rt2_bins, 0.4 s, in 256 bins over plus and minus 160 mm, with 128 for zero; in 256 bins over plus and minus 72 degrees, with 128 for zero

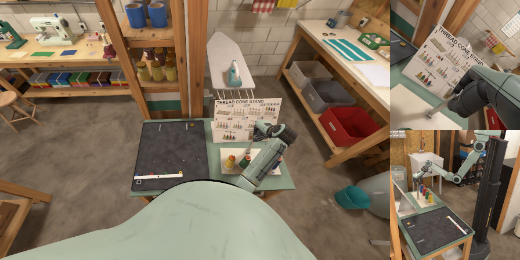R 637 -231 1016, 6 -3 -100, 98 19 6, 2, tips 20 40 148, 22 67 150, 8 54 76, -14 52 67. Base. Head 12 54. Camera 101 13 1747, 57 12 -81, 20 -98 0

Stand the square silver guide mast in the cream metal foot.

0 128 127 124 128 127 128 255 127 125 129 127 130 129 128 128 128 128 128 128 128 128 128 128 128
